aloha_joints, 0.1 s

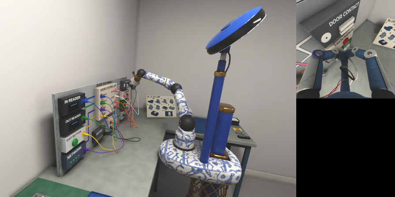R joints 75 57 99 76 77 -76 -4, 608 -394 396, 52 -60 -61, -85 -35 -38, 0, tips 0 -8 131, 8 1 135, -8 2 134. Torso joints 577. Base. Camera 137 1055 663, 19 -95 -24, -97 -22 8
[1.302, 0.993, 1.736, 1.330, 1.349, -1.322, -0.069, 0.00, 0.000, -0.008, 0.131, 0.008, 0.001, 0.135, -0.008, 0.002, 0.134, 0.577, 0.000, 0.000, 0.000]

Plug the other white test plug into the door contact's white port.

[1.284, 0.995, 1.729, 1.313, 1.342, -1.315, -0.068, 0.09, 0.000, 0.004, 0.121, -0.017, -0.010, 0.111, 0.017, -0.010, 0.110, 0.577, 0.000, 0.000, 0.000]
